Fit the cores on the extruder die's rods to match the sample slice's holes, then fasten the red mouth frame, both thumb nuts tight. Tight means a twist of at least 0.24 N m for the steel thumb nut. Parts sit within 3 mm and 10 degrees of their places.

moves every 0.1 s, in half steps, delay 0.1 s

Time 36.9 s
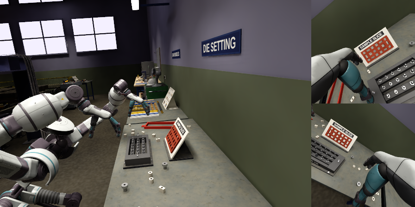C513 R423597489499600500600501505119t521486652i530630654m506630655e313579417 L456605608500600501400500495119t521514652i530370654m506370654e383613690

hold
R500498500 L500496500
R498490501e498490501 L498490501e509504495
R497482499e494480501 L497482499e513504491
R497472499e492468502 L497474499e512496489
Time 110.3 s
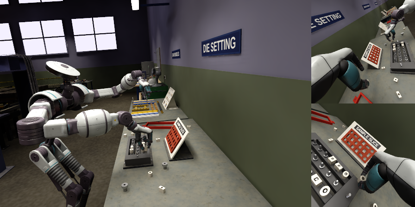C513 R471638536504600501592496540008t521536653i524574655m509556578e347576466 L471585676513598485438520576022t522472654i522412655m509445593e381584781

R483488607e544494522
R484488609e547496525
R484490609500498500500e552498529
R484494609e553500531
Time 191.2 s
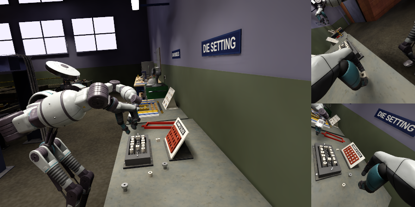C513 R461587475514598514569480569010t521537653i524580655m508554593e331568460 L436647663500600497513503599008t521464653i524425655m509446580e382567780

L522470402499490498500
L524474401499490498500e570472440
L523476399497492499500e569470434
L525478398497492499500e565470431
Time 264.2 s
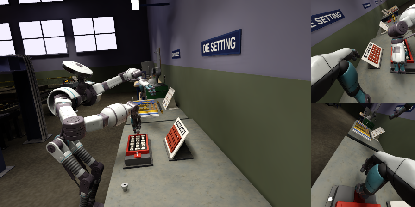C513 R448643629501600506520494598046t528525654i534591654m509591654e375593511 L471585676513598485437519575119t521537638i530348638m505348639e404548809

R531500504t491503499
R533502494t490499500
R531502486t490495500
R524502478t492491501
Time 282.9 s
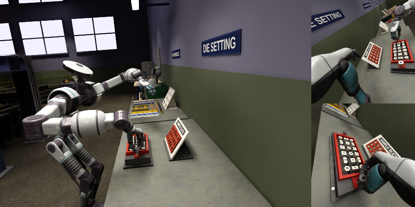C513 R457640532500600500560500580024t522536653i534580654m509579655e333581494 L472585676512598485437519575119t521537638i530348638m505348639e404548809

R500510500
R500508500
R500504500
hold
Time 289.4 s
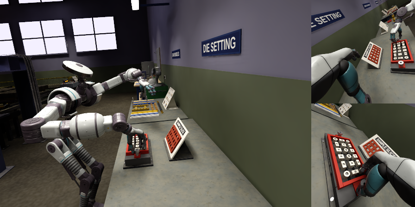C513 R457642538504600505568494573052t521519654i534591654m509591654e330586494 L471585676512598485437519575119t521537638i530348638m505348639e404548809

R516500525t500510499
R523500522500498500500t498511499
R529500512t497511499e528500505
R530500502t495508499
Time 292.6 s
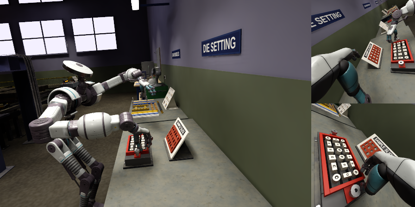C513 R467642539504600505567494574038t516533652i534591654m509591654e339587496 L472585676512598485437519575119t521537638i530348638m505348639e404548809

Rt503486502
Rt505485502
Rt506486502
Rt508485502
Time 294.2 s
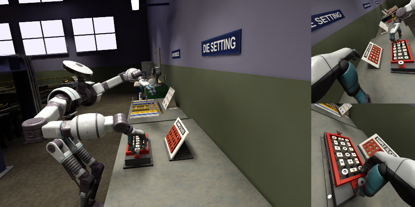C513 R459642535504600504567494574053t525517654i534591654m509591654e331586495 L472585676512598485437519575119t521537638i530348638m505348639e404548809

R494500523t497509499
R504500528t498509499
R513500525t499509499
R521500523t498511499
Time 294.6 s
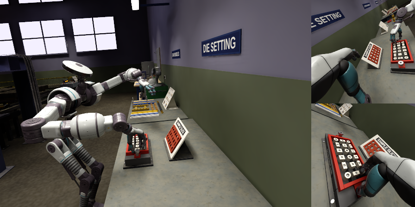C513 R458642540504600504567494574052t523519654i534591654m509591654e330586494 L471585676513598485437519575119t521537638i530348638m505348639e404548809

R528500514t497512499
R532500508t494512499e528502505
R532502496t492507499e528500505
R528502485t491504499
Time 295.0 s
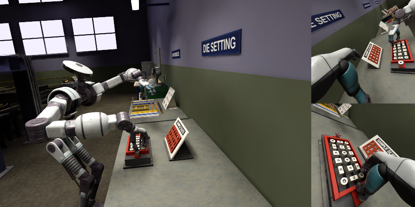C513 R462642543504600505567494574040t526531653i534591654m509591654e335587495 L471585677513598485437519575119t521537638i530348638m505348639e403548809

R522502477t492498499
R514502472t494494500
R505502472t496491501
R497502470t498489502
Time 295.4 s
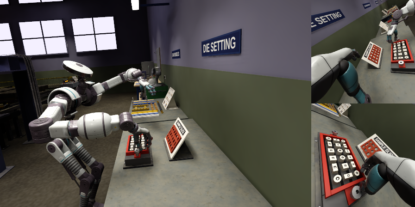C513 R467642539504600505567494574035t518536651i534591654m509591654e339587496 L472585677512598485437519575119t521537638i530348638m505348639e404548809

R488502473t500487502
R480504476t502486502
R475504484t505487501
R471502493t507490501
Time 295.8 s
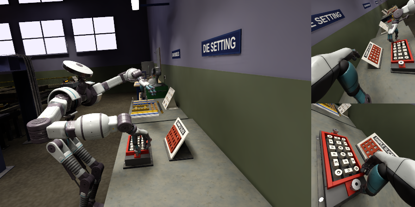C513 R464642534504600505567494574045t514525653i534591654m509591654e337587496 L472585676512598485437519575119t521537638i530348638m505348639e404548809

R472500504t508494501
R476500511t507499501
R482500517t503503500
R488500520t500506500
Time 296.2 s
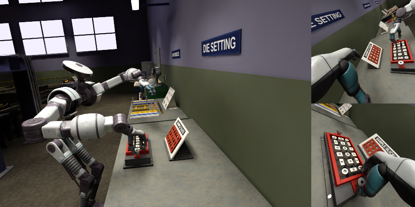C513 R459642535504600505567494574054t522517654i534591654m509591654e331586495 L471585676512598485437519575119t521537638i530348638m505348639e404548809

R494500523t500508499
R503500526t500508499
R513500525t499509499
R521500523t499510499
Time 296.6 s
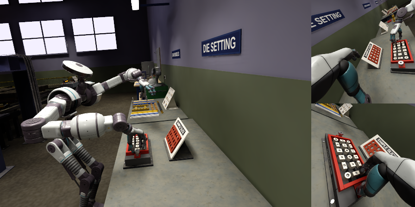C513 R458643540504600504567494574052t523519654i534591654m509591654e330586494 L471585676513598485437519575119t521537638i530348638m505348639e404548809

R526500515t497511499
R531500506t495511499
R531500495t492509499e528500505
R530502484t490505499
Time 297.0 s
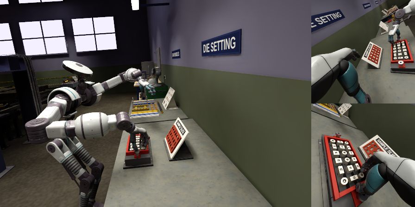C513 R462642543504600505567494574042t528529653i534591654m509591654e335587495 L471585677513598485437519575119t521537638i530348638m505348639e404548809

R524502478t488500499
R517504473t490495500
R506502469t493492501
R496502468t497490501
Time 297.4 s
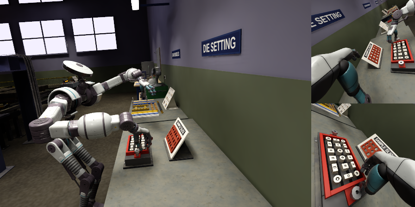C513 R467642539504600505567494574036t517534651i534591654m509591654e339587496 L472585676512598485437519575119t521537638i530348638m505348639e404548809

R488502474t500489502
R481502478t503487502
R478500485t505491501
R475502491t507490501
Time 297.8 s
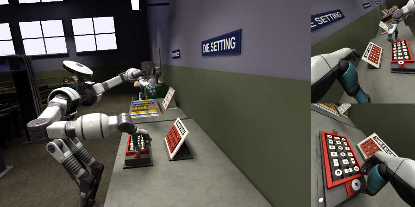C513 R465642534504600505567494574043t513528652i534591654m509591654e337587496 L472585676512598485437519575119t521537638i530348638m505348639e404548809

R470502496t509493501
R467500497t507498501
R472500495497502504500t505501501
R482502492493500508500t501505500
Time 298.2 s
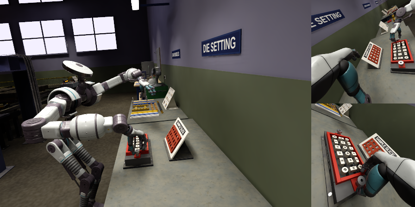C513 R458643533504600504567494574052t522519654i534591654m509591654e331586495 L471585676512598485437519575119t521537638i530348638m505348639e404548809

R493502492492500507500t499505499
R500502496496500505500t498504499
hold
hold
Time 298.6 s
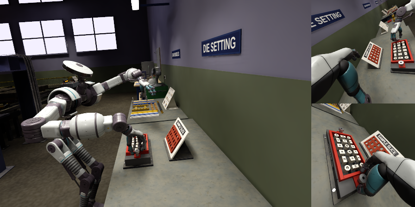C513 R457643532500600500567500574047t522524653i534591654m509591654e330585494 L472585676512598485437519575119t521537638i530348638m505348639e404548809

hold
hold
Rt500501500i499499500m500498500
Rt500504500i499496500m500495500
Rm500495500
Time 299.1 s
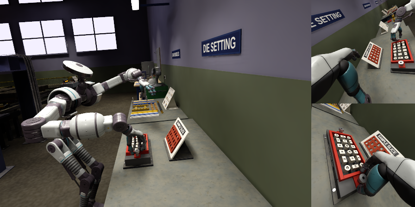C513 R456643532500600500567500574045t521525653i534590654m509590654e331585494 L472585676512598485437519575119t521537638i530348638m505348639e404548809

Rt500504500i500496500m500495500
Rt500504500i500496500m500495500
Rm500495500
Rt500504500i500496500m500495500
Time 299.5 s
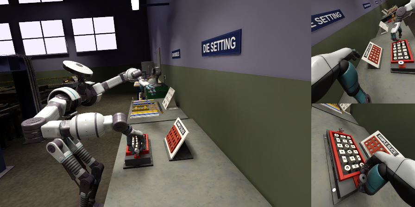C513 R456643532500600500567500574034t521530653i533585654m509583654e331585494 L472585676512598485437519575119t521537638i530348638m505348639e404548809

Rt500504500i500496500m500495500
Rt500504500i500496500m500500499
Rt500504500i500501500m500501499
Rt500501500i501500500m500498500
Rt501511497i499494498m499492498
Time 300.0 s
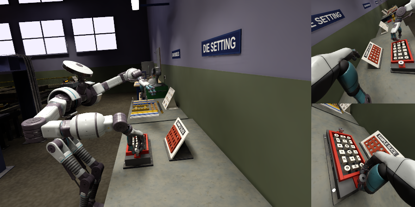C513 R456643532500600500567500574028t522534653i533582655m509582654e331585494 L472585676512598485437519575119t521537638i530348638m505348639e404548809

Rt502521494i499488497m499486496
Rt502527491i498485496m499484494
hold
Rt503527491i498486496
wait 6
R500500500500514500500
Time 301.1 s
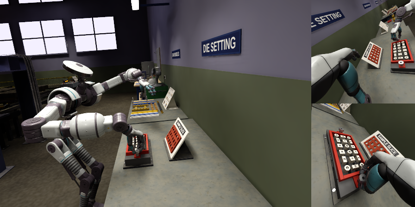C513 R457643532500600501567500574023t521536653i534580654m509579654e331585494 L472585676512598485437519575119t521537638i530348638m505348639e404548809

R500500500500526500500
R500500500500532500500
R500500500500532500500
R500500500499532498500
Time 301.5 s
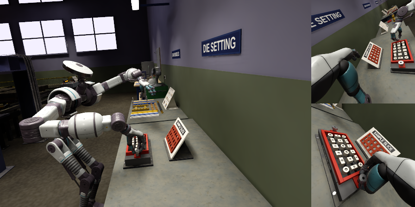C513 R456643532499600501577500563023t520536653i534579654m509579655e328585494 L471585676512598485437519575119t521537638i530348638m505348639e404548809

R502500499499532498500
R502500499500532500500t507527491m499485494e487486498
R502500499500532500500
R502500499500532500500
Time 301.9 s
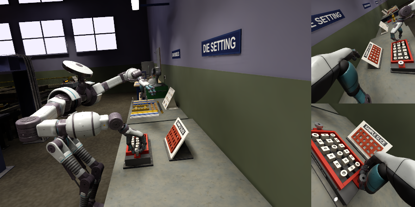C513 R456643532500600500590500544023t518536653i534579654m509579655e324583493 L471585676512598485437519575119t521537638i530348638m505348639e404548809

R502500499500534500500
R502500499499534498500
R502500499499532498500t510528491i497488496
R502500499500524500500
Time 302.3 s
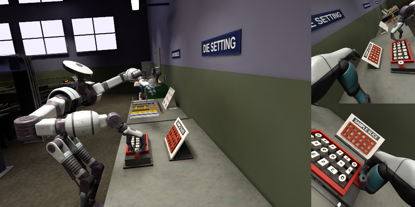C513 R457643532500600500598500522022t517536652i534578654m509579655e322582493 L471585676512598485437519575119t521537638i530348638m505348639e404548809

R504500498500516500500t513528491m499484493
R504500498500514500500
R502500499500514500500
R502500499500512500500
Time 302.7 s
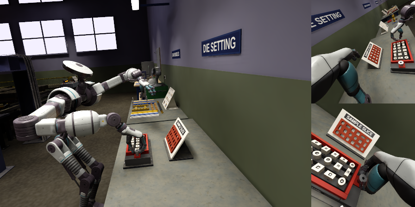C513 R457643532500600501600500509023t516535653i534578654m509579655e322582493 L471585676513598485437519575119t521537638i530348638m505348639e404548809

R502500499498512501500t514529490
R502500499498514501500
R502500499500514500500
R502500499500512500500t516529490
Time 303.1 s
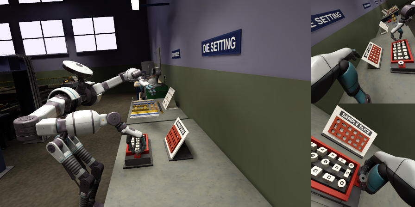C513 R457643532500600500600500501023t516535652i534577654m510579655e322582493 L471585676512598485437519575119t521537638i530348638m505348639e404548809

R502500499500512500500
R503500501500514500500
R503500501500514500500
R501500502500512500500t517530490
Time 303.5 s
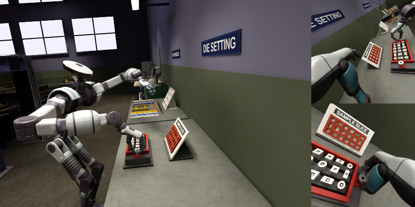C513 R457643532500600500600500494023t517535652i534578654m509578654e322582493 L471585676513598485437519575119t521537638i530348638m505348639e404548809

R502500504500512500500
R502500504498514501500i497487496m499488495
R502500504498514501500
R502500504500512500500
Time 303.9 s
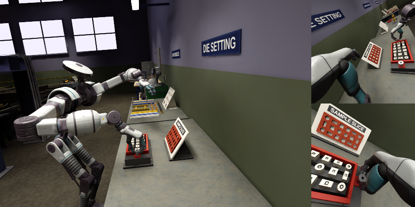C513 R457643531500600500599500486022t517535653i535578654m509576654e322582493 L471585676513598485437519575119t521537638i530348638m505348639e404548809

R503500501501514502500
R503500501501520502500
R503502501500528500500
R503502501500524500500
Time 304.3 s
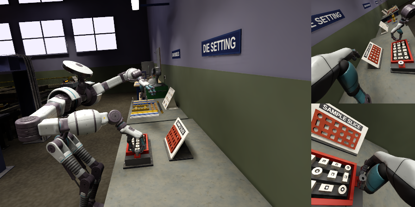C513 R457643532500600501597500476022t524535653i534577654m508577654e324583493 L471585676513598485437519575119t521537638i530348638m505348639e404548809

R502500499498518501500t509529490
R502502499498514501500
R502502499500498500500
hold
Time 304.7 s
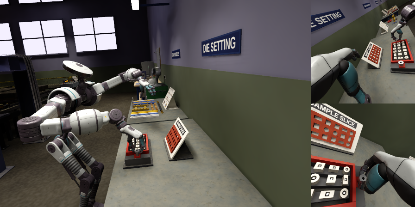C513 R457643532500600500593500464022t522535653i534577654m508577654e326584494 L471585676513598485437519575119t521537638i530348638m505348639e404548809

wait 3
R502500499t507522493i498492497m500490496
Rt502508498i499497499m500496499
Rt500499500i500501500m500501500
hold
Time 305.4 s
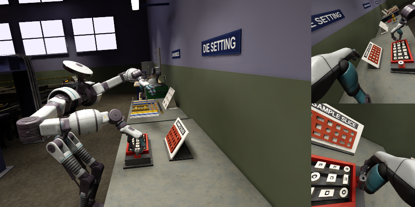C513 R457643532501600500594500467023t523534653i534577654m508578654e325583494 L471585676512598485437519575119t521537638i530348638m505348639e404548809

Rt501500500i500501500m500501500
R500500500t501500500i500501500m500501500
Rt501498500i500503500m500503500
Rt501495500i499508500m500509500
Rt500492500i499511500m500510500
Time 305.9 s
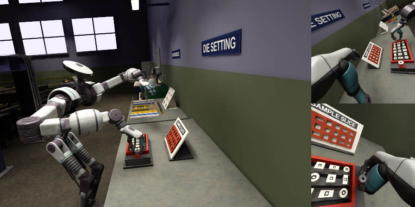C513 R457643532500600500594500466028t522531653i535580654m508580654e325584494 L472585676512598485437519575119t521537638i530348638m505348639e404548809

Rt499495500m501508500
Rt499498500i500504501
Rt499501500i500500501m501501500
R500486500t499498500i500503500m500503500
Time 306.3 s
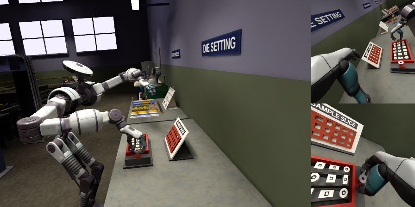C513 R457643532500600500594500466045t522525653i534590654m509590654e325584494 L472585676512598485437519575119t521537638i530348638m505348639e404548809

R500464500t499494500i500506500m500506500
R496438488500498500500t500491500i500509500m500509500
R492424473500494500500t500490500i500510500m500510500
R489418454500490500500
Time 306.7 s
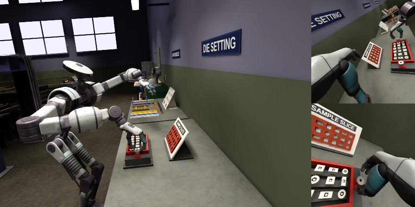C513 R457636531500600500594500467056t521520653i534596655m509596654e325582493 L472585676512598485437519575119t521537638i530348638m505348639e404548809

R487424441501488502500t500496500
R484428432501486502500
R483432427500486500500
R483436427500488500500
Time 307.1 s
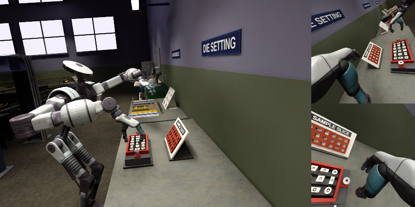C513 R454619520500600500597500475069t521513653i534603655m509603654e318578493 L472585676512598485437519575119t521537638i530348638m505348639e404548809

R483440425500488500500
R483454430500488500500
R486476440500492500500
R493494461
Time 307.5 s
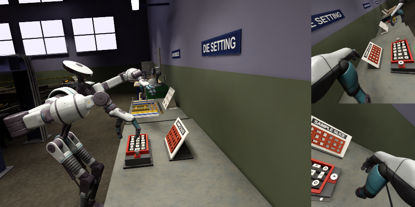C513 R450607504500600500599500484070t521513653i534603655m509603654e312575493 L472585676513598485437519575119t521537638i530348638m505348639e404548809

R498500483
hold
R500500500498500501500
hold
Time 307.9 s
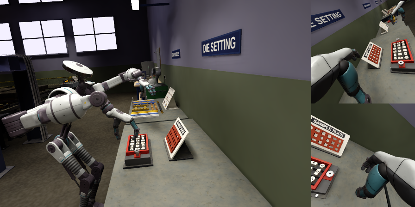C513 R449606499500600501599500486070t521513653i534603655m509603654e311575493 L472585676512598485437519575119t521537638i530348638m505348639e404548809

hold
hold
hold
hold
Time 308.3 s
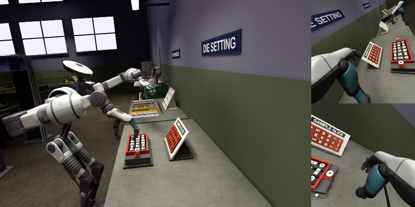C513 R449606499500600500599500486070t521513653i534603655m509603654e311575493 L472585676512598485437519575119t521537638i530348638m505348639e404548809

hold
hold
hold
hold
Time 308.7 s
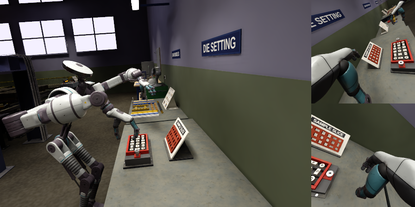C513 R449606499500600500599500486070t521513653i534603655m509603654e311575493 L472585676512598485437519575119t521537638i530348638m505348639e404548809

done
